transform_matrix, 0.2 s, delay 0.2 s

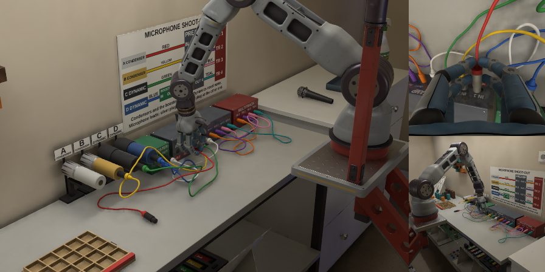R 740 76 74, -1 -22 -97, 1 97 -22, 1, tips 19 -8 146, 18 9 146, -18 15 146, -18 -15 146. Base. Camera -308 1360 866, 56 -72 -41, -79 -62 0
matrix: -1.000 0.010 -0.009 0.740 0.012 0.975 -0.223 0.076 0.006 -0.223 -0.975 0.074; gripper: 0.001; thumb: 0.019 -0.008 0.146; index: 0.018 0.009 0.146; middle: -0.018 0.015 0.146; ring: -0.018 -0.015 0.146
base: 0.000 0.000 0.000

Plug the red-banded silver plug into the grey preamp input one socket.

matrix: -1.000 0.013 -0.003 0.746 0.013 0.975 -0.222 0.077 0.000 -0.222 -0.975 0.048; gripper: 0.000; thumb: 0.019 0.014 0.134; index: 0.018 -0.022 0.128; middle: -0.018 -0.017 0.129; ring: -0.018 0.016 0.129
